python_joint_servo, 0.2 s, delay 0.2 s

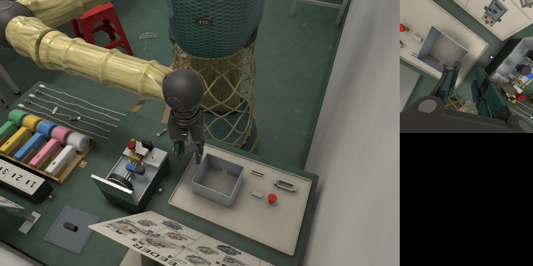R joints 99 26 85 104 96 87 75, 721 42 162, 0 -1 -100, 5 -100 1, 34. Torso joints 611. Base. Camera 1140 167 815, -59 -13 -79, -17 98 -4
arm.servo_j([1.728, 0.453, 1.478, 1.816, 1.676, 1.515, 1.303])
arm.gripper.move(0.034)
torso.move(0.611)
base.move(0.000, 0.000, 0.000)

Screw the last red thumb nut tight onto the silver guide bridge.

arm.servo_j([1.690, 0.231, 1.493, 1.623, 1.652, 1.509, 0.509])
torso.move(0.607)
